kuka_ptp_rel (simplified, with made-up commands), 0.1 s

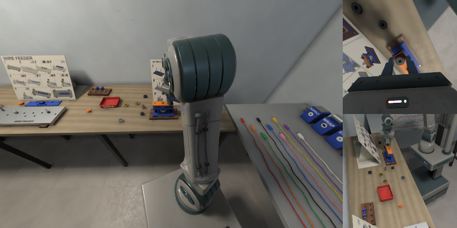R joints -20 11 -30 107 6 64 126, 486 -47 119, 0 0 -100, -66 75 0, 34. Torso joints 345. Camera -1 123 556, 64 -23 -73, -33 -94 0

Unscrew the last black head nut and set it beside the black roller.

PTP_REL {A1 -0.04, A2 0.01, A3 -0.13, A4 0.04, A5 0.09, A6 0.01, A7 1.91}
GRIP(0.1)
